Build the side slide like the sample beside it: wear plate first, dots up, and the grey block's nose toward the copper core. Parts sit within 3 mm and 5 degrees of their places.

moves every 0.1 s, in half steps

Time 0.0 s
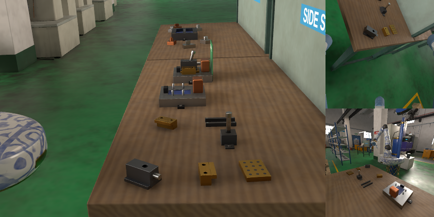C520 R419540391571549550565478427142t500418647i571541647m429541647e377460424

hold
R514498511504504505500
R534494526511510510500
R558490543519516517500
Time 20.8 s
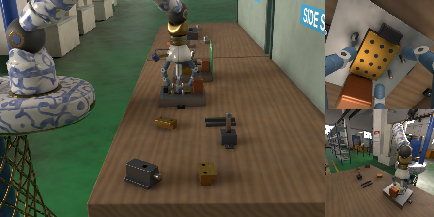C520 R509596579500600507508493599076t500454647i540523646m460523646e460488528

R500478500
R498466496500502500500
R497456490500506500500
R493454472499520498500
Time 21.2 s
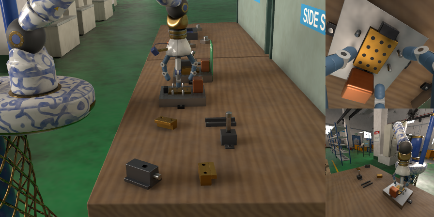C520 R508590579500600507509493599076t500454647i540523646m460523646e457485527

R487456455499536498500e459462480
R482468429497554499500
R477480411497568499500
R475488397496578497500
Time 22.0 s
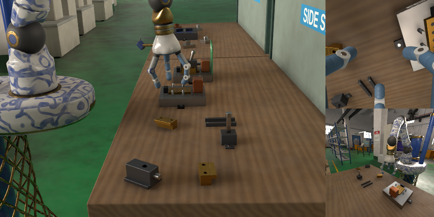C520 R500582541509600501588492548076t500454647i540523646m460523646e434468522

R470498386501586493500
R472498389502584490500
R471498388502584490500
R472498389504582489500
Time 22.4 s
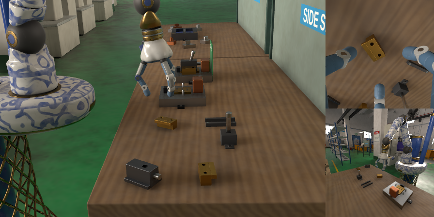C520 R494581517514599496598485487076t500454647i540523646m460523646e426464521

R472500389506582488500
R472500389506584488500
R472500389507584488500
R471502388508582485500
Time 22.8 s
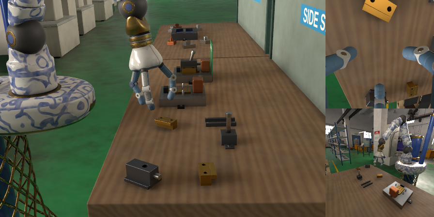C520 R489581497518598492576481438076t500454647i540523646m460523646e423464518

R469502388508582485500
R471502388508584485500
R471502388509584482500e494510465
R471504388511582481500
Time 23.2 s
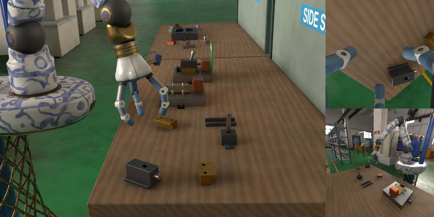C520 R484582473522597487524482405076t500454647i540523646m460523646e421465512

R470504390513580481500
R474506395513578481500
R477510400511572481500
R482518420510558484500
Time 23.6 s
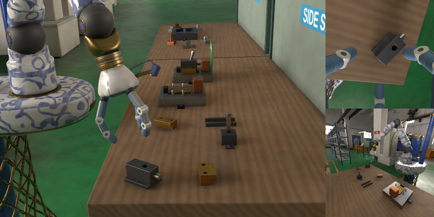C520 R477583447527595482460494409076t500454647i540523646m460523646e422469503

R489524439507544488500
R495526462504526494500
R499526480501512497500
R501516493499504498500
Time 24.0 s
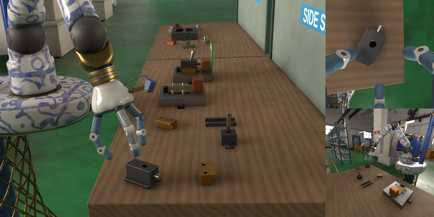C520 R476589438528594480440501420076t500454647i540523646m460523646e424473496

R499506498
R500500500
hold
Rt500492500i491495500m509495500
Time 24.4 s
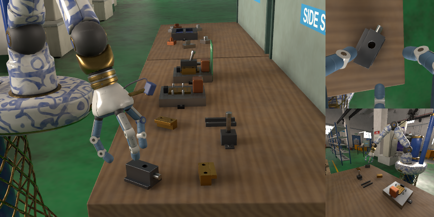C520 R476589437528594480440501420076t500454647i540523646m460523646e424474496

Ri489494503m511494503
Rt500493500i490495504m510494504
Ri489494503m511494503
Ri486492500m515492500
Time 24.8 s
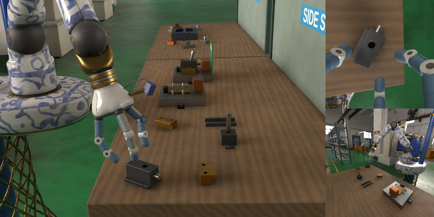C520 R476589437528594480440501420062t500446647i527516650m472516650e424474496

Ri484490498m517490497
Ri485491497m515491497
hold
hold
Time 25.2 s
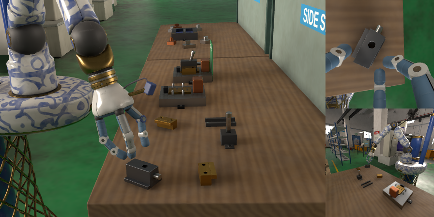C520 R476589437528594480440501420038t500446647i512507647m488507648e424474496

Ri498499499m502499499
hold
hold
R502512499
R505522496
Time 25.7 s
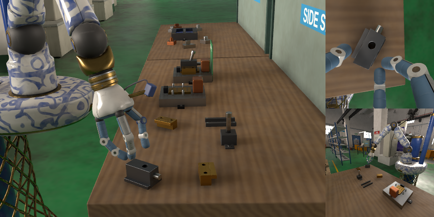C520 R476591437528594479440501420035t500446647i510506647m490506647e424474495

R508532494500502500500
R508536494
R506534495
R505528496
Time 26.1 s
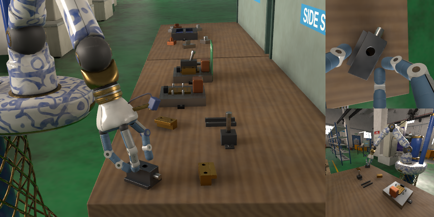C520 R478598436528594479439501421035t500446647i510506647m490506647e427478491

R504524498
R504518498
hold
R500502500
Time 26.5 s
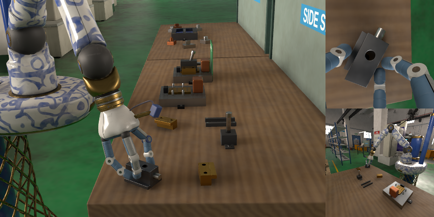C520 R479601435528594479439501421035t500446647i510506647m490506647e428481489

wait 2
Rt500511500
Rt500526501
Rt500520503
Rt500518503
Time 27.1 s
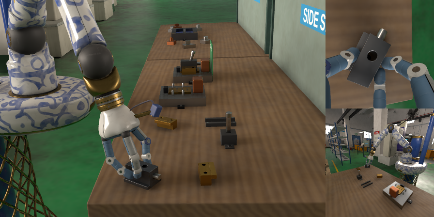C520 R479601436528594479439501421026t500461649i510506647m490506647e428480489

Rt500518502
Rt500521500
Rt500525497i500496500m500496500
Ri500493499m500493499
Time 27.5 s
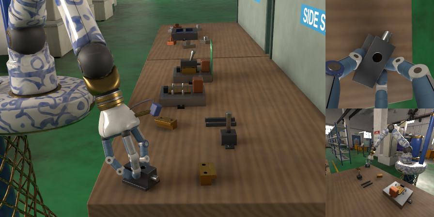C520 R479601436529594480439501421025t500468654i510510648m490510648e428480489

Rt500521495i500488497m500488497
Ri500483496m500483495
Ri500479494m500479493
hold
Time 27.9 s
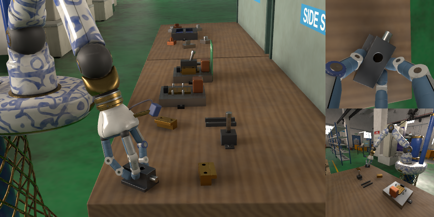C520 R478601435529594480439501421025t500468654i510510648m490510647e428480489

R501502502
R501492502i499497499m500497500
R503480505i500496499m501496500
R505464515i500493499m502495500
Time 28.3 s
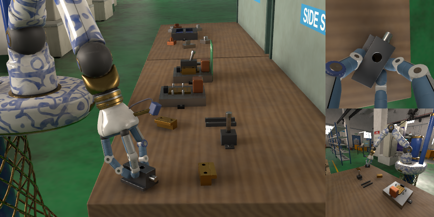C520 R479599436528594480439501421025t500468654i510511647m489511648e428479490

R507450532500496500500i501487498m503489498
R510442557500492500500i501481496m504483495
R516446581502490499500i500479494m504479492
R521456601502488499500
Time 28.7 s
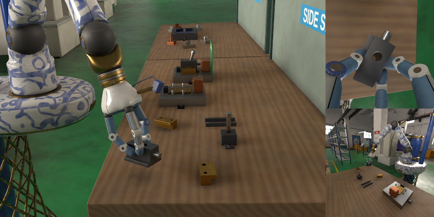C520 R481590447529594481443501418024t500467654i511508648m490509648e426472500

R524464615502486499500
R525470623502484499500
R527474627502484499500
R527478627502484499500
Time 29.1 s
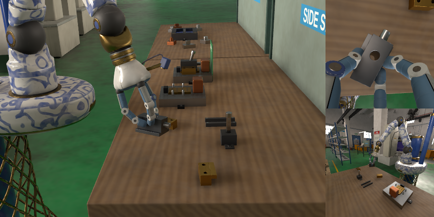C520 R486584472531594485452501412024t500464654i511506647m491506647e424465515

R525480623502484499500
R525482623504484500500
R525484623504486500500
R526484625504486498500
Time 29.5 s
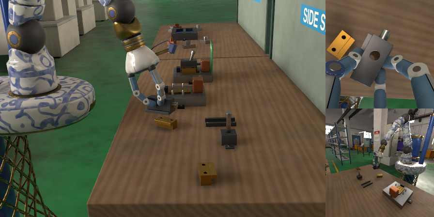C520 R491581495533594489461502408024t500464654i511506647m491506647e422462527

R525486623502484499500
R525488621502484499500
R527488622504484498500
R526488625504484500500e504502527
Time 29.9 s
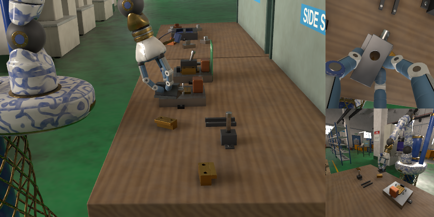C520 R497579524534594494473504404024t500464654i511506647m491506647e421461536

R525490623504486500500e509506529
R525492623504486498500e514508533
R525494626502484499500e519510535
R525496621502484499500
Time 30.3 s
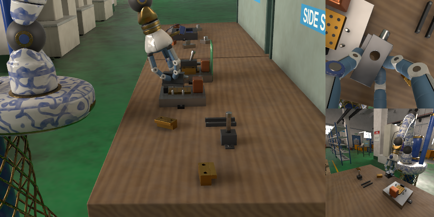C520 R502579550534594499483505401024t500464654i511506647m491506647e424462543

R524500615504486498500
R520510593504488498500
R513518569502490499500
R509524542502494499500
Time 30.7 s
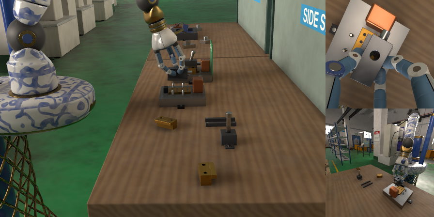C520 R506581571533594502492505400024t500464654i511506647m491506647e430466551

R503522521
R500512504
R499502498
hold
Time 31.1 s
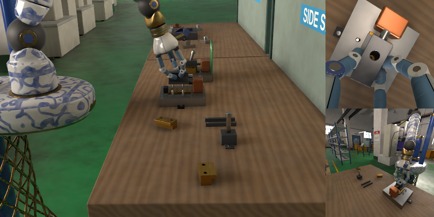C520 R507585573534594503493506400024t500464654i511506647m491506647e433467553

R499496498502500499500
hold
hold
R499498498504500500500
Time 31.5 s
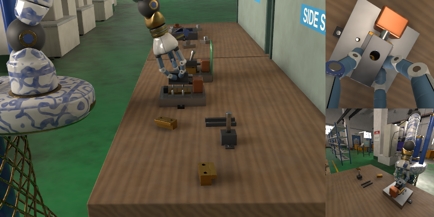C520 R506585573534594504493506400024t500464654i511506647m491506647e433467553

R498502496507498501500
R497508495507498501500
R497512495507500501500
R496514497506500499500
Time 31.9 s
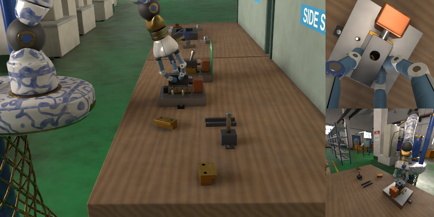C520 R506588573533594508494510401024t500464654i511506647m491506647e435468550

R496516497504500500500
R495514498
R497508499
R498500501
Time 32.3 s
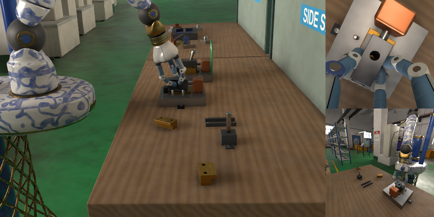C520 R506591572533594509494512401024t500464654i511506647m491506647e437469550

hold
hold
hold
Rt500486498i510506500m492505500
Rt500469497i510506499m490506499
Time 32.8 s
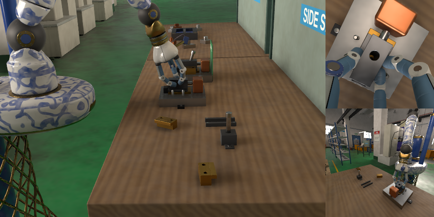C520 R506591572533594509494512401031t500460654i514507646m488507646e437469550

Rt500463496i510506499m490506499
R499504498t500464492i506505500
Rt500472491i500501501m500499501
Rt500485494i498499501m503498501
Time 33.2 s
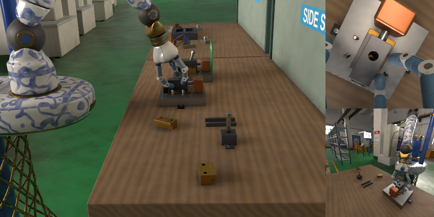C520 R506591572533594510494512401071t500415646i521512646m481511646e438469550

R498500501t500496499i497498501m504497501
Rt500503501
Rt500504502
Rt500503501
hold
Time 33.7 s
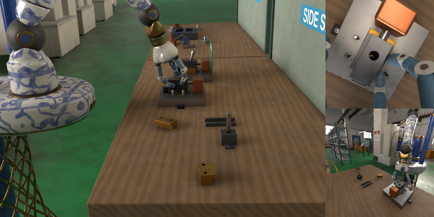C520 R506592572533594510494512401065t500417646i519510647m485509647e438469550

hold
R499494498t500497499
R498488496
R496478497
R494468496
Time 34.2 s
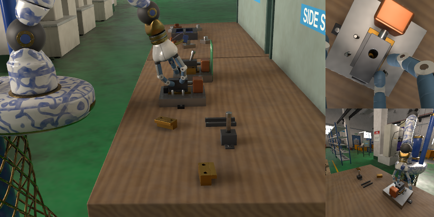C520 R506589572533594510494512401067t500414645i519510647m485509647e436468549

R491456491496496502500
R492450484495492503500
R495454467488486508500
R499464447483478515500
